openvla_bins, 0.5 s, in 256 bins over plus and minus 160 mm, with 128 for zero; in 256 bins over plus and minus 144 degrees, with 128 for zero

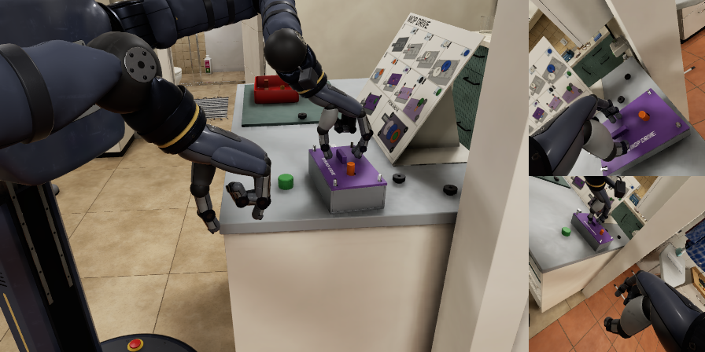R -35 50 528, 4 89 45, 90 -23 36, 27, tips 15 17 124, 15 75 125, 6 43 74, -10 41 66, -21 39 59. L 151 -48 818, 5 89 46, -99 10 -8, 40, tips 15 -19 124, 24 -74 125, 6 -74 125, -10 -40 66, -21 -39 59. Base. Camera 1286, -4 -89 -45

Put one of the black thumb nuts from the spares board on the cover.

128 128 128 128 128 128 71 128 128 128 128 128 128 128 128 128 128 128 128 128 128 128 128 83 163 128 128 128 106 128 128 128 128 128 128 128 128 128 128 128 128 128 128 128 128 128 128
